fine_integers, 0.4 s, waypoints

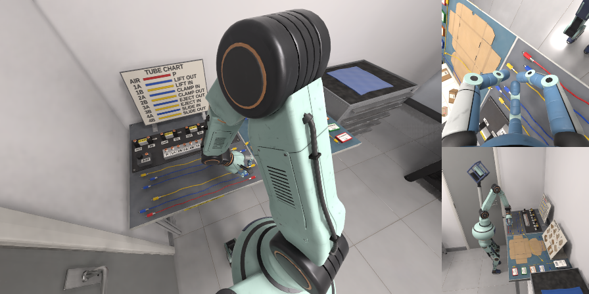R 318 -40 104, 0 -62 -78, -1 78 -62, 11, tips 0 -20 144, 9 5 142, -9 5 142. Base. Head -20 53. Camera 39 185 709, 56 -21 -80, -34 -94 0
31820,-3968,10359,-103,29669,-10327,1113,0,-1959,14403,921,513,14217,-924,513,14218,0,0,0,-3503,9262

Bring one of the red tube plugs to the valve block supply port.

31457,-3629,6186,-166,28660,-12678,2633,0,-2159,14603,1821,1113,14617,-1824,1113,14618,-1,4,0,-3497,9262
